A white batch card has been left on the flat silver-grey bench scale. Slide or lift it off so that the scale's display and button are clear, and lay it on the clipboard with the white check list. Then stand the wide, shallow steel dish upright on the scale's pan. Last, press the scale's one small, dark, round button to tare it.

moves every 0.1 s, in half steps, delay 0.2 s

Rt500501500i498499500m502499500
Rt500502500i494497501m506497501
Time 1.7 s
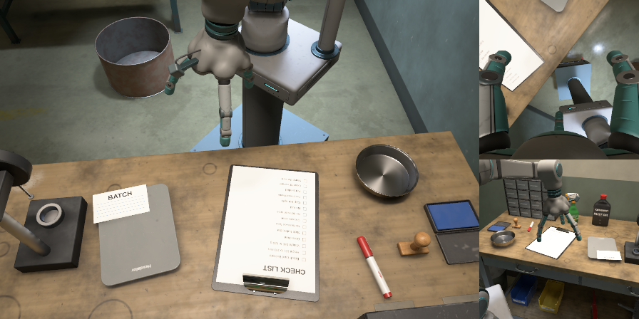C556 R489649388488599497476500597185t500394679i591553679m409553679e521567494

Rt500527508i480488506m520488506
Rt500530508i480488506m520488506
Rt500530506i480488504m520488504
Rt500531502i479488502m521488502
Rt500529501i479488501m521488501
Rt500524498i479488499m521488499
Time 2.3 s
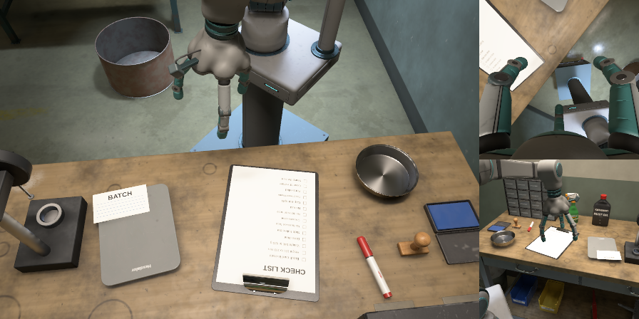C556 R489649388488599497476500597138t500425687i570540685m430540685e521567494

Rt500515497i480488498m520488498
Rt500512495i480489496m520489496
Rt500512494i482490495m518490495
Rt500511494i487493495m513493495
hold
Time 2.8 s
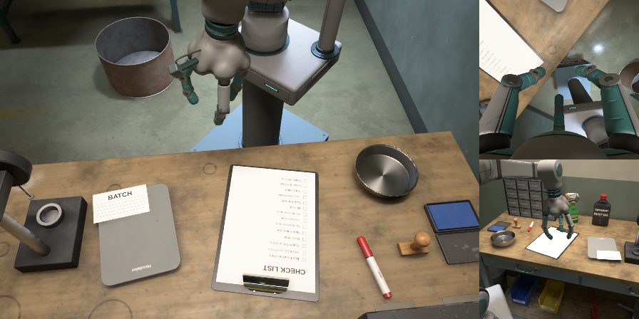C556 R489649388488599497476500597065t500460685i538522684m462522684e521567494

hold
R481502493499492498500i498499500m502499500
R452506486496480493500t500501500i499499500m501499500
R425512477492468491500
R409514471488456489500
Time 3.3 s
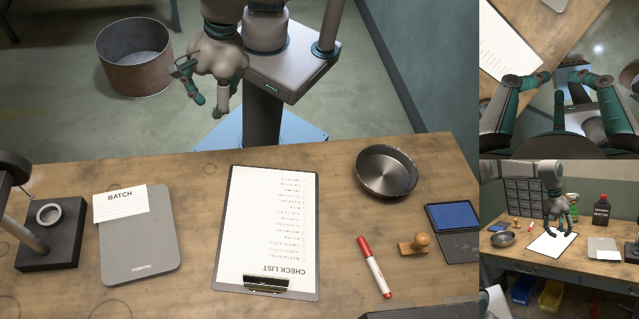C556 R488650387488599496473501596039t500471679i525515679m475515679e521567494

R404518469485448488500
R407518470481444489500
R413518473480444491500
R416518474478446493500
R417520471475446495500
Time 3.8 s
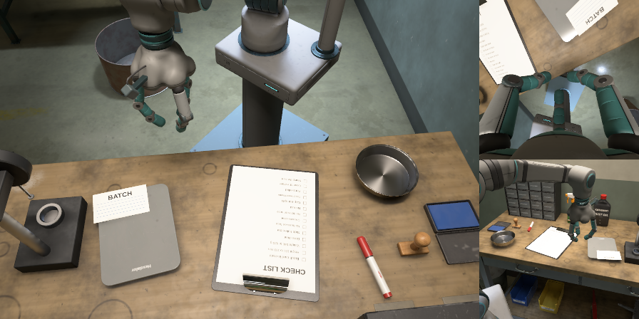C556 R465654379504598482437516575037t500472679i525514679m475514679e514569483

R417522471472444497500
R414528467468444499500
R412532467466444498500
R413538466467448500500
R421542466468456502500
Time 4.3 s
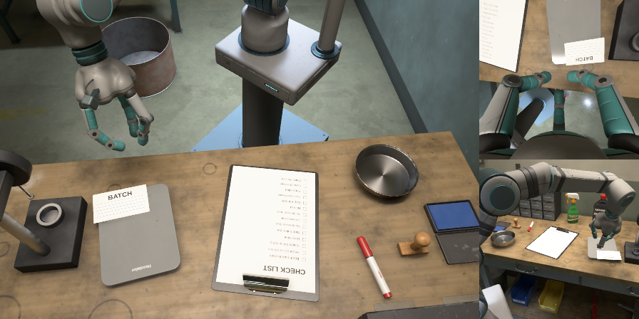C556 R442660369523591466409533527037t500472679i525514679m475514679e497577469

R429546465469462504500
R439552465474472505500
R453560468483482504500
R475558473491492501500
R492546481496498501500
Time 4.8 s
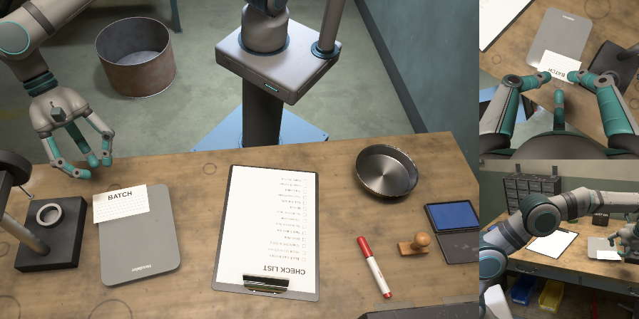C556 R421672359538580455408532479037t500472679i525514679m475514679e476596456

R501524490
hold
hold
hold
R498522497
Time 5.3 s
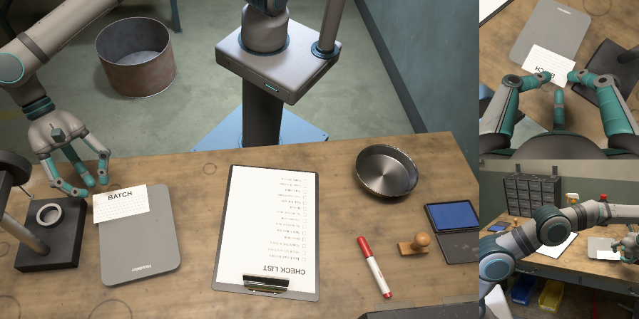C556 R418682355540579453408531474037t500472679i525514679m475514679e471603452

R496542491
R501546490
R505534490
R510524489
R511512488
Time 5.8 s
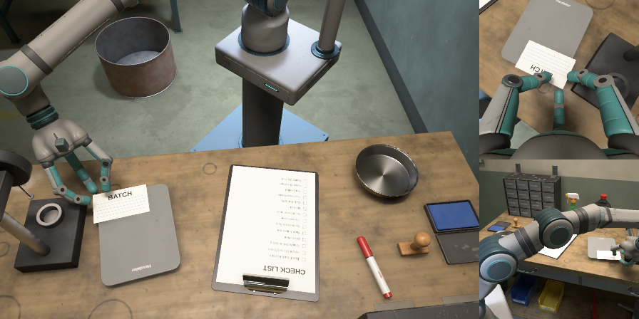C556 R418689353540579453408531474037t500472679i525514679m475514679e470607451

R510502486
R510500489
R506498494
R502496499
R502488499
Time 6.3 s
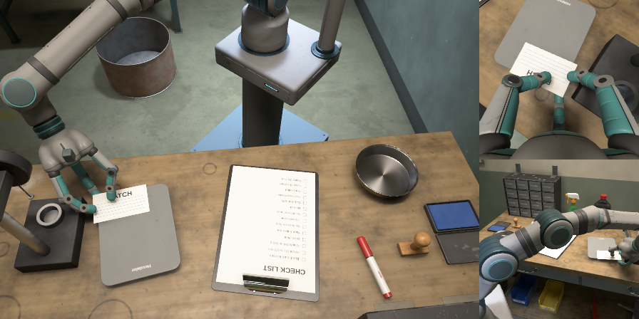C556 R420692350540579453408531474037t500472679i525514679m476514679e471608449

R500478500
R500474500
R502478499
R502488499m502499499
hold
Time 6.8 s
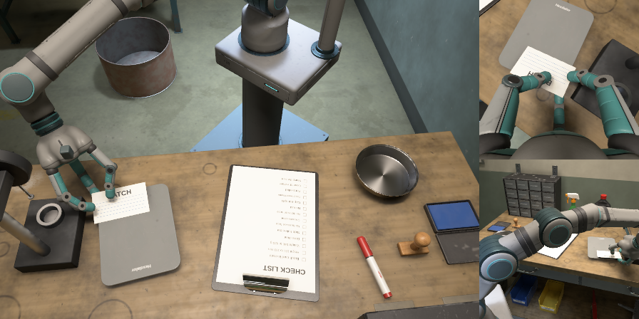C556 R420688350540579453408531474038t500472679i525514679m474515680e471607449

hold
R497500502t500505500i495497500m504498500
R496498505
R496496505t500505500i495497500m504498500
R498494501t500505500i495497500m504497500
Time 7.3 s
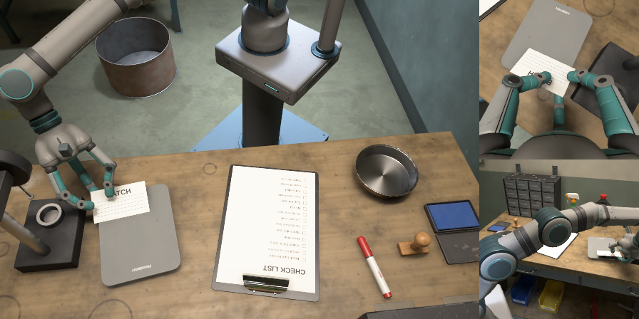C556 R420687350540579453408531474035t500473679i524514679m476514679e471606450

R500496500t500505500i495497500m504497500
R500496500t500505500i495497500m504497500
R500494500t500505500i495497500m505498500
R500494500t500505500i495497500m505498500
R500494500t500505500i495497500m505497500
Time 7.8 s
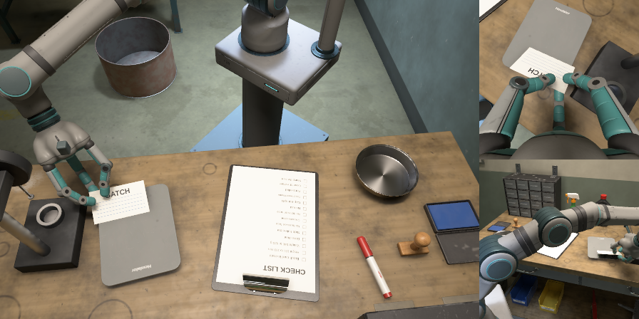C556 R420686350540579453408531474019t500482679i516509679m482510679e471606450

R500494500t500505500i494497499m505497500
R502492499t500505500i494497499m501499499
R503490498t500506500i495497500
R506486494t500504499i498499499m503498498
R506480491t500503498i496497497m508495497
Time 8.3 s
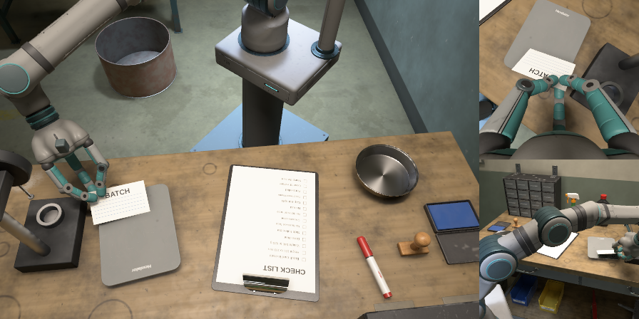C556 R420684350540579453408531474005t500489679i509505679m487508680e472605450

R506474491t500506496i492495494m511493495
R506466494t500508495i490493493m513493493
R507452496i490494493
R505444497
R501462497m510494494
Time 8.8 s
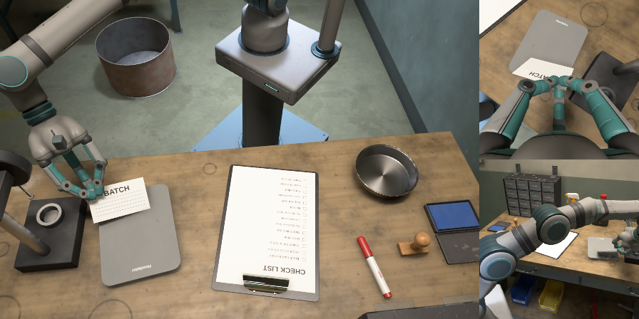C556 R422678348540579453408531474000t500491679i507504679m490506679e473604450

R500488500
R500500500
hold
R504498499
R526492500500504500500
